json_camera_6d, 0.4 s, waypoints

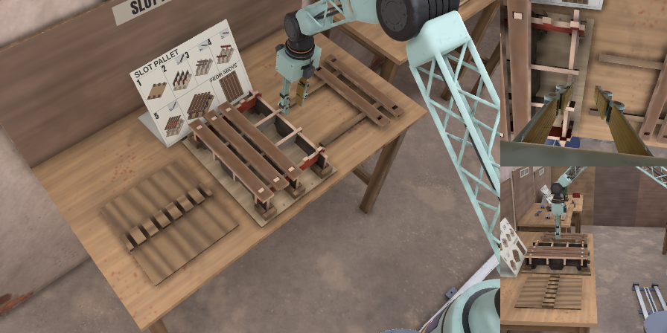R 148 -219 1628, -1 57 82, 77 -52 37, 54. Base. Camera 2171, 1 -56 -83
{"arm": {"position": [0.148, -0.219, 1.628], "rotation": [-0.638, -0.637, 0.433, 0.770, -0.519, 0.371], "gripper": 0.054}, "base": [0.000, 0.000, 0.000]}

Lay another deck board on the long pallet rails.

{"arm": {"position": [0.263, -0.296, 1.684], "rotation": [-0.631, -0.642, 0.435, 0.776, -0.520, 0.358], "gripper": 0.054}, "base": [0.000, 0.000, 0.000]}
